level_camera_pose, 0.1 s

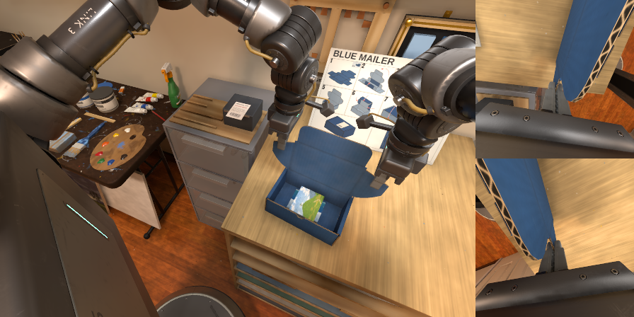R 311 442 301, 1 100 1, 57 -1 82, 2. L 108 442 431, 0 100 1, -50 1 -87, 2. Base. Camera 584, -2 76 65, 100 3 0
R578611325501600501557499582002 L527610358500600501450501413002 B500500500

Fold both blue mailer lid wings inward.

R577611324502600502570497572000 L526611356502600502464502407000
